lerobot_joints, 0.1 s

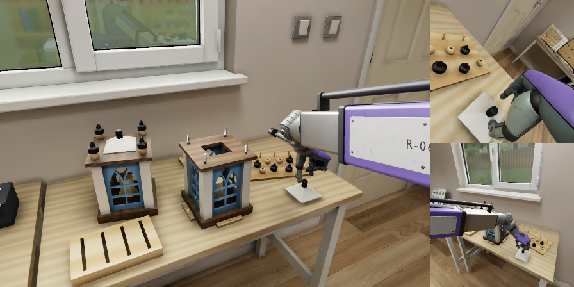R joints 14 70 137 -39 -57 80, 657 -241 76, 0 0 -100, 25 -97 0, 25, tips 15 17 122, 16 78 123, 7 36 87, -9 31 78, -18 32 70. Torso joints 708. Base. Camera 88 312 550, 82 -35 -44, -39 -92 1
{"j1.pos": 13.7, "j2.pos": 70.0, "j3.pos": 136.7, "j4.pos": -39.3, "j5.pos": -57.1, "j6.pos": 79.9, "grip.pos": 27, "thumb_x.pos": 15.2, "thumb_y.pos": 17.2, "thumb_z.pos": 122.1, "index_x.pos": 15.6, "index_y.pos": 77.6, "index_z.pos": 123.3, "middle_x.pos": 6.5, "middle_y.pos": 36.4, "middle_z.pos": 87.2, "ring_x.pos": -8.6, "ring_y.pos": 31.2, "ring_z.pos": 78.0, "little_x.pos": -18.5, "little_y.pos": 31.8, "little_z.pos": 70.2, "t1.pos": 707.7, "forward.pos": 0.0, "left.pos": 0.0, "turn_left.pos": 0.0}

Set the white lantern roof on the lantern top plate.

{"j1.pos": 13.6, "j2.pos": 70.0, "j3.pos": 136.6, "j4.pos": -39.4, "j5.pos": -57.1, "j6.pos": 80.0, "grip.pos": 19, "thumb_x.pos": 15.2, "thumb_y.pos": 23.3, "thumb_z.pos": 122.1, "index_x.pos": 15.6, "index_y.pos": 72.7, "index_z.pos": 123.3, "middle_x.pos": 6.5, "middle_y.pos": 36.3, "middle_z.pos": 87.0, "ring_x.pos": -8.7, "ring_y.pos": 31.2, "ring_z.pos": 77.8, "little_x.pos": -18.1, "little_y.pos": 32.0, "little_z.pos": 70.5, "t1.pos": 707.8, "forward.pos": 0.1, "left.pos": -0.1, "turn_left.pos": 0.0}
